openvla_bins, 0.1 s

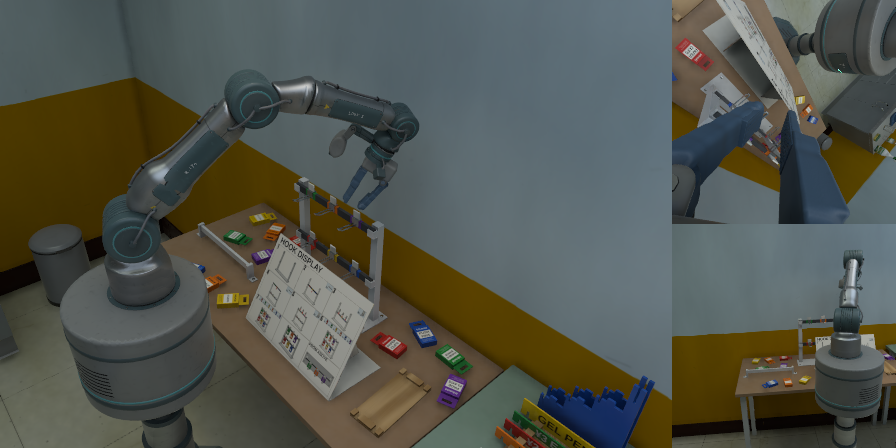R 36 -68 1512, -49 73 48, -85 -51 -10, 27. Base. Camera 1240, 1 -84 -55

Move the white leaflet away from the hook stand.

126 127 128 128 128 128 75 125 141 128
